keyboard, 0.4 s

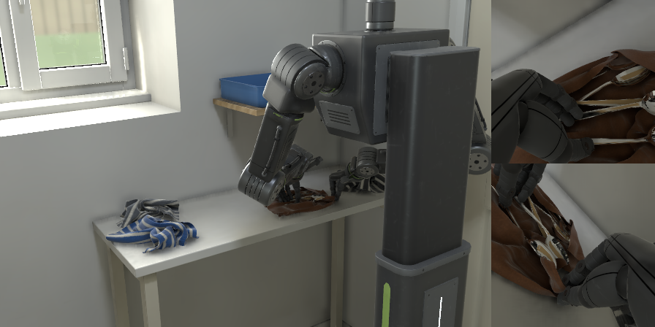R 272 601 1608, -9 97 22, -52 -23 82, 0, tips 12 33 106, 20 39 105, 6 42 107, -9 36 47, -18 35 43. L 136 604 1608, 22 97 12, 56 -2 -83, 23, tips 13 -21 104, 18 -56 105, 3 -57 106, -10 -57 102, -24 -59 92. Base. Camera 1420, -1 29 96, 100 3 0

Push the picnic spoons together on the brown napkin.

R> d10 f1 i1 L> x1 thumb -1 0 0
